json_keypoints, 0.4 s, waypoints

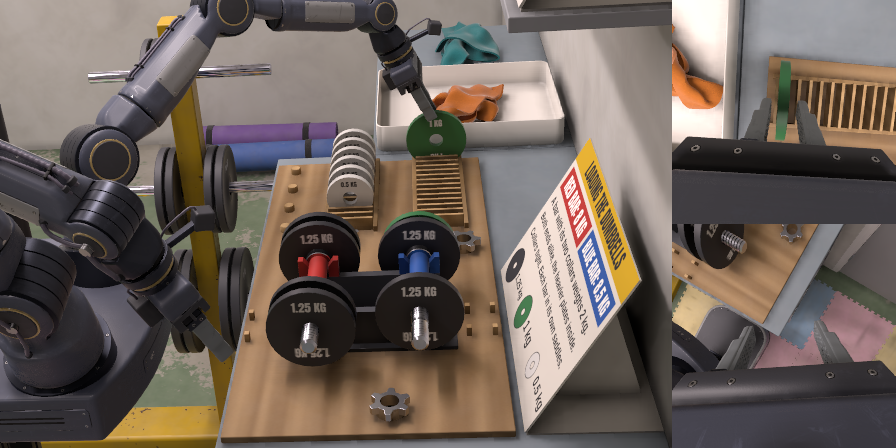R 328 -318 1072, 36 25 -90, 57 -82 0, 69. L 616 568 974, 44 0 -90, 0 -100 0, 29. Base. Camera 607 -1432 1853, -8 87 -49, 100 6 -7
{"right": {"points": [284.6, -348.3, 1180.1, 302.3, -281.5, 1072.4, 352.8, -354.2, 1072.1]}, "left": {"points": [563.8, 568.2, 1082.0, 616.1, 543.7, 974.0, 616.1, 592.5, 973.9]}, "base": [0.0, 0.0, 0.000]}

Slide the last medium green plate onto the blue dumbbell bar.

{"right": {"points": [284.6, -348.3, 1180.1, 302.3, -281.5, 1072.5, 352.8, -354.2, 1072.1]}, "left": {"points": [578.1, 568.7, 1051.7, 630.6, 544.4, 943.7, 630.5, 593.2, 943.7]}, "base": [-0.1, 0.0, 0.000]}
